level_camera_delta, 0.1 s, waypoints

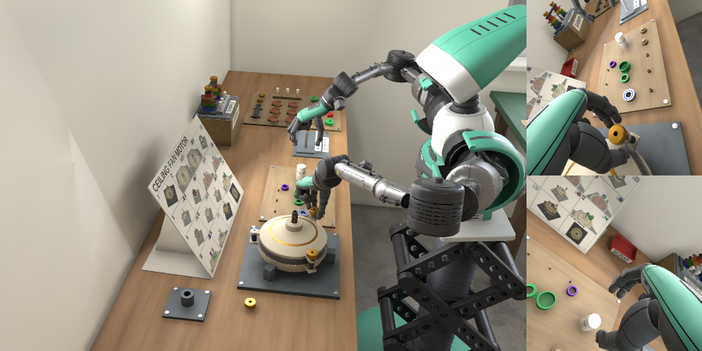R 163 775 1489, 0 100 -1, -100 0 9, 56, tips 15 11 124, 24 82 125, 7 82 126, -10 40 66, -21 39 60. L 169 821 1176, 0 100 -1, 33 -1 -94, 34, tips 15 -22 125, 23 -71 125, 7 -71 125, -10 -40 66, -21 -39 60. Base. Camera 926, 2 52 85, 100 -3 0

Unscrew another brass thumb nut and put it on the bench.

R500501500500501500501t500500500i500500500r500500499l500500500 L500500501500521500501t500500500i500500500m500500500r500500500l500500500 B500500500
